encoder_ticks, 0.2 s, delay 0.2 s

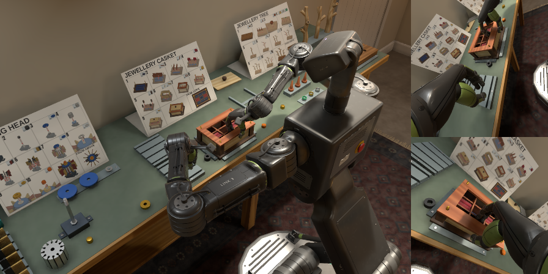R joints 91 17 -108 119 44 -88 110, 419 -4 80, 5 -2 -100, 100 -1 5, 41, tips 15 19 124, 24 75 126, 7 75 126, -10 41 61, -21 39 56. L joints 76 87 -82 126 95 -49 -15, 371 279 124, -1 -1 -100, -64 77 0, 13, tips 15 -33 124, 23 -61 125, 6 -61 126, -9 -40 66, -21 -39 59. Torso joints 391. Base. Camera -391 886 1125, 56 -50 -67, -67 -74 -1
3082,2241,821,3407,2544,1052,3303,41,15,19,124,24,75,126,7,75,126,-10,41,61,-21,39,56,2908,3040,1112,3478,3130,1492,1876,13,15,-33,124,23,-61,125,6,-61,126,-9,-40,66,-21,-39,59,391,0,0,2048

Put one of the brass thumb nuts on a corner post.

3081,2240,820,3406,2543,1052,3303,41,15,19,124,24,75,126,7,75,126,-10,41,65,-22,39,60,2904,3040,1109,3478,3127,1497,1875,13,15,-32,124,24,-62,126,6,-61,126,-9,-40,66,-21,-40,59,394,0,0,2048
